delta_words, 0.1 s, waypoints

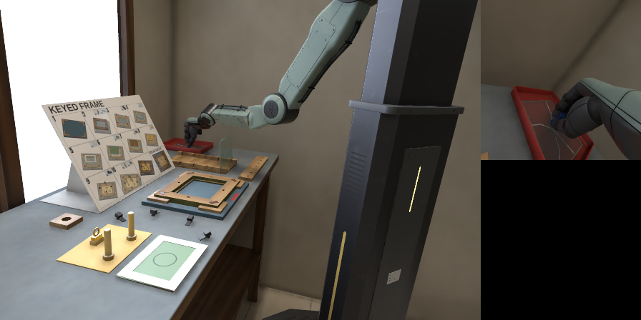R -211 346 1453, -19 91 36, -38 -41 83, 2, tips 20 45 149, 31 65 151, 9 67 150, -14 52 68. Base. Camera 374, 2 28 96, 100 -7 0

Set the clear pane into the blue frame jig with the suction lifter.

R up 4 tipaway 0 close 2t501512496i498492497m500495498r500499501 B501500500
